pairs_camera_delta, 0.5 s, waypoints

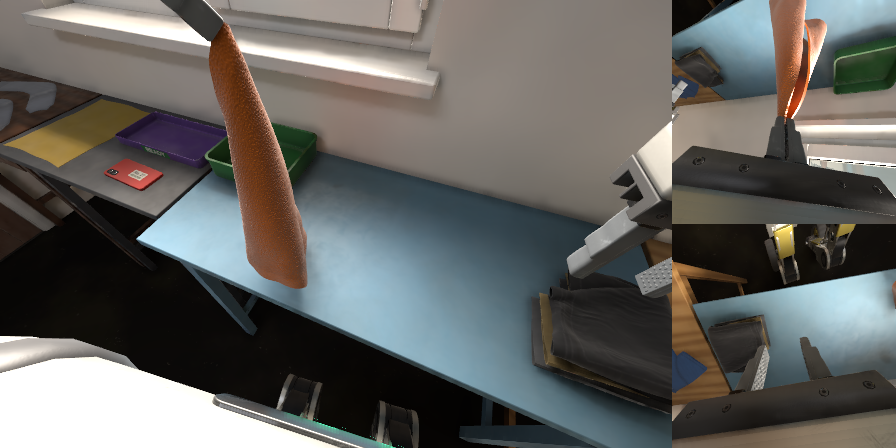R 247 41 223, 0 62 78, -94 -26 20, 44. L -108 -165 204, 49 21 85, -59 -63 50, 2. Base. Head 14 52. Camera 1233, 0 -62 -78

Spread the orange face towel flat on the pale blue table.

L: position x=+34 y=+7 z=+49 rotation rx=+0.1 ry=+0.1 rz=+0.0 grip=+1 | base forward=+0 left=+0 turn_left=+0.0
